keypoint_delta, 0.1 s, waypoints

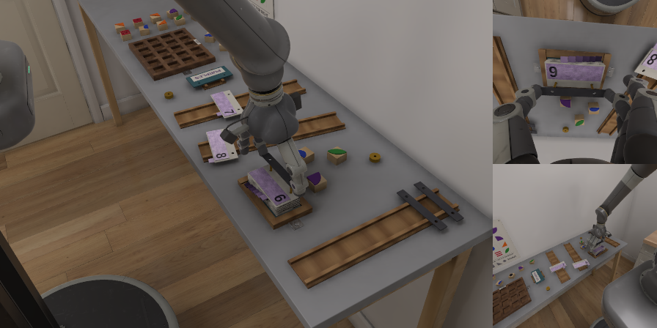R 22 641 725, 10 99 7, -48 -1 88, 114, tips 0 -72 176, 30 95 176, 0 65 178, -30 95 176. Camera 723, -4 66 75, 100 7 0

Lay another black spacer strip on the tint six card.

R502504502493500513507500487t500515502i500500501m500477500r500500500
